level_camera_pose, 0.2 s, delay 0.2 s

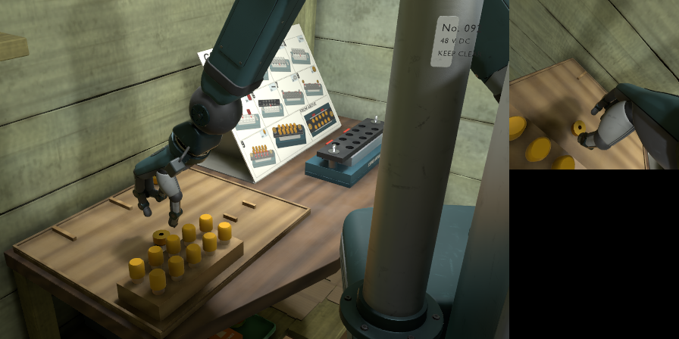R -157 448 738, 0 100 0, -84 0 55, 26, tips 15 18 125, 15 75 126, 6 43 74. Base. Camera 515, 0 44 90, 100 -1 0
R461612434500600500416500555026t500500500i500500500m500500500 B500500500

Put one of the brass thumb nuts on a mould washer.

R461616434500600500416500555018t500504499i500496499m500500499
